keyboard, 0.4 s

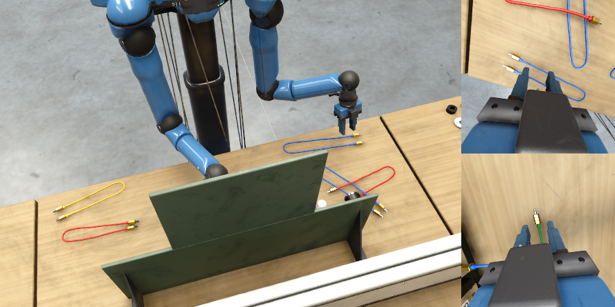R -191 1408 728, -34 93 -10, -28 0 96, 37. L 389 1340 1036, 10 97 -24, -91 0 -41, 37. Base. Camera 1473, -5 82 57, 100 6 0

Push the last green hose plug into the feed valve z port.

R> a4 f11 s2 x8
